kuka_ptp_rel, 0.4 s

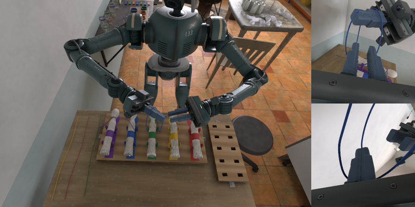R joints 97 50 -94 100 -7 5 67, 593 -72 328, 58 81 0, -67 48 -57, 0. L joints 74 35 -69 91 -42 24 -60, 563 -30 285, 28 -96 0, -96 -28 0, 16. Torso joints 398. Base. Camera 838 -95 771, -56 1 -83, -2 100 2

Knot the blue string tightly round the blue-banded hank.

L: PTP_REL {A1 1.49, A2 -9.95, A3 -1.45, A4 -9.40, A5 -1.80, A6 -0.58, A7 -0.76}
